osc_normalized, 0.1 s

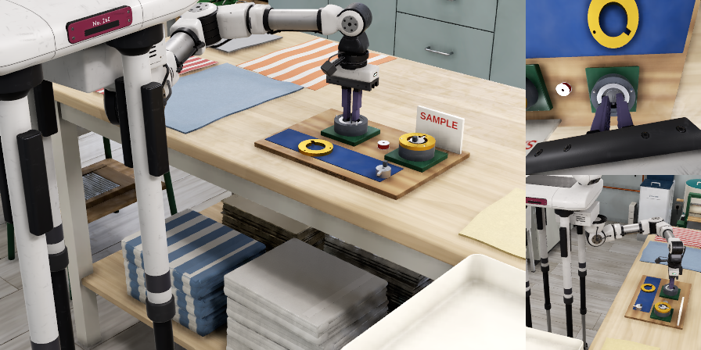R 708 -217 64, 0 0 -100, -10 99 0, 14. Base. Camera -890 -1227 834, 70 56 -44, 62 -79 -1

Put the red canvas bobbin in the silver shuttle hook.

[0.000, 0.000, 0.025, 0.000, 0.000, 0.000, 0.75, 0.000, 0.000, 0.000]
